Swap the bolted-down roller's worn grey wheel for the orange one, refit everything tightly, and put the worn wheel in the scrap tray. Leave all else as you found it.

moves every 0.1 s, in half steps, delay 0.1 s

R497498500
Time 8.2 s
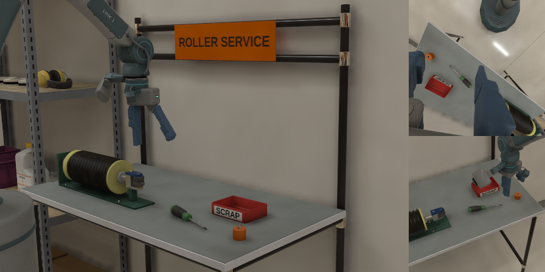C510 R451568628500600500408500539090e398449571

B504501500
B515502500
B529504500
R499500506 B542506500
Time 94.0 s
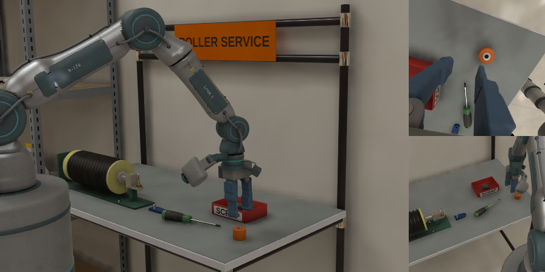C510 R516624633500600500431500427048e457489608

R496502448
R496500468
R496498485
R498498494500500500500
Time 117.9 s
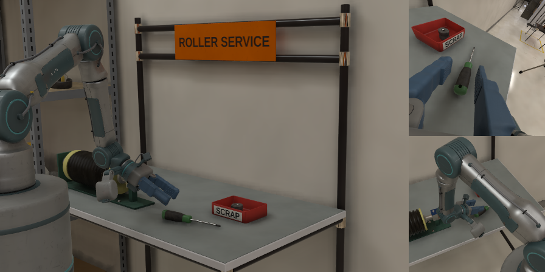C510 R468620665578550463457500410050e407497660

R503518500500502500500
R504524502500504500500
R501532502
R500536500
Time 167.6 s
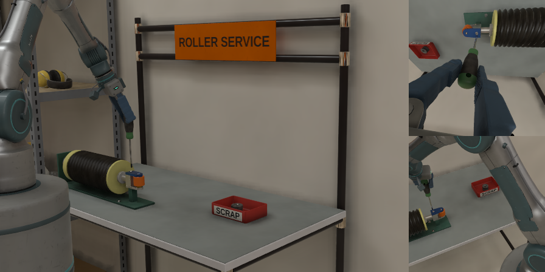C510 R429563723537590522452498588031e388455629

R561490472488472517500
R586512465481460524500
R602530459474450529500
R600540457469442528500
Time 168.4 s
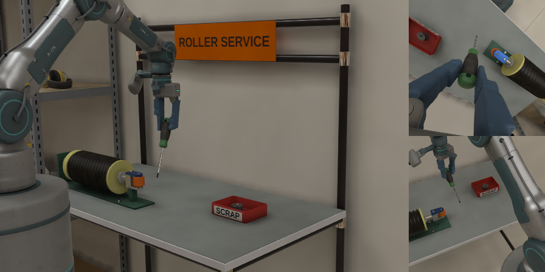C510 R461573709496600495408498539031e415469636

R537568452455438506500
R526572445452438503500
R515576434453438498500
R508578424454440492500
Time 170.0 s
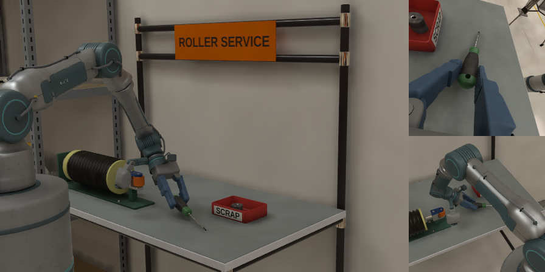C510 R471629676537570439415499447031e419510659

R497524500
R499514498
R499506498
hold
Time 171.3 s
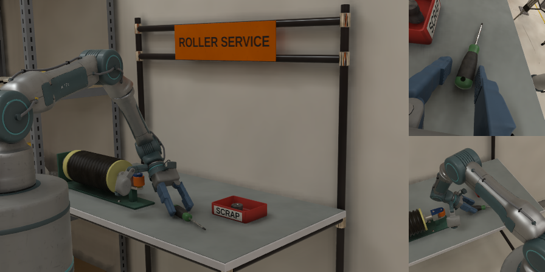C510 R470634677537571439415499447050e420515661

R495496496
hold
hold
hold
R498484497
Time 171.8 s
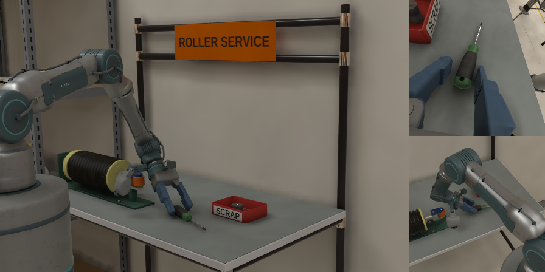C510 R470634677537571440415499447050e419515661

R498468497
R496442495
R494424492
R485410484
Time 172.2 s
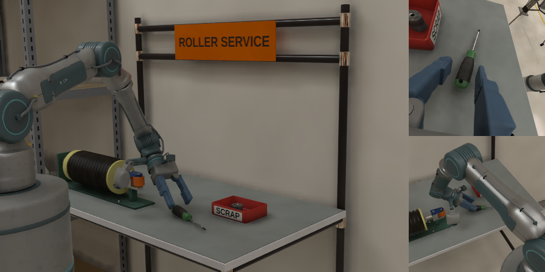C510 R470626676537571440415499447050e419509659

R476408475
R474412472
R476422471
R480444477
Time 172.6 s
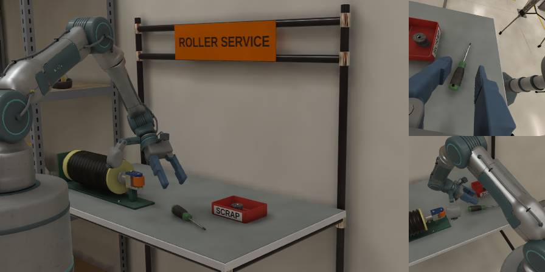C510 R465608671537571440415500447050e415492654

R488464484
R494482492
hold
hold
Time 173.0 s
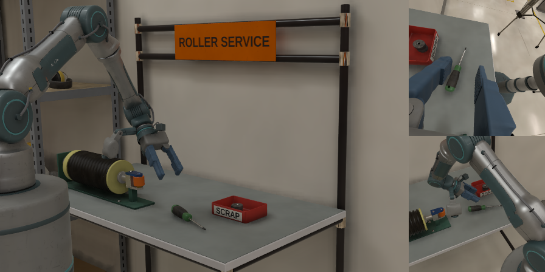C510 R463602669537571440415499447050e412484650

hold
hold
hold
hold
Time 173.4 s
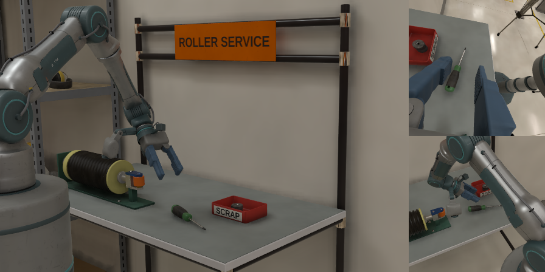C510 R463602669537571440415499447050e412485650

hold
hold
hold
hold
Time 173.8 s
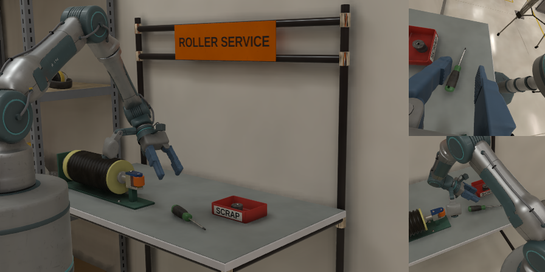C510 R463602669537571440415499447050e412485650

done
